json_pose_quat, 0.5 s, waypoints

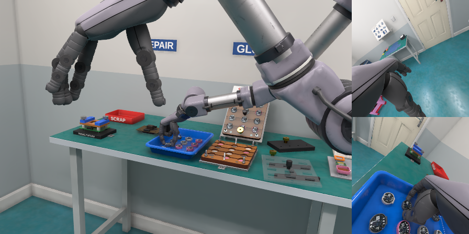R 566 -497 18, 0 0 -100, 84 -54 0, 13, tips 15 26 125, 22 65 126, 5 43 74, -11 40 66, -27 38 59. L 579 258 347, 0 0 -100, -100 0 0, 96, tips 15 12 123, 26 -105 124, 5 -106 125, -16 -106 122, -40 -102 103. Base. Camera 475 636 421, 6 -97 -25, -100 -7 4
{"right": {"position": [0.566, -0.497, 0.018], "rotation": [0.001, -0.878, -0.479, -0.002], "gripper": 0.013, "thumb": [0.015, 0.026, 0.125], "index": [0.022, 0.065, 0.126], "middle": [0.005, 0.043, 0.074], "ring": [-0.011, 0.040, 0.066], "little": [-0.027, 0.038, 0.059]}, "left": {"position": [0.579, 0.258, 0.347], "rotation": [0.000, 0.707, -0.707, 0.000], "gripper": 0.096, "thumb": [0.015, 0.012, 0.123], "index": [0.026, -0.105, 0.124], "middle": [0.005, -0.106, 0.125], "ring": [-0.016, -0.106, 0.122], "little": [-0.040, -0.102, 0.103]}, "base": [0.000, 0.000, 0.000]}

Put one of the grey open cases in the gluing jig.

{"right": {"position": [0.555, -0.493, 0.055], "gripper": 0.000, "thumb": [0.016, 0.038, 0.121], "index": [0.021, 0.053, 0.122], "middle": [0.005, 0.043, 0.070], "ring": [-0.011, 0.040, 0.062], "little": [-0.027, 0.038, 0.056]}}
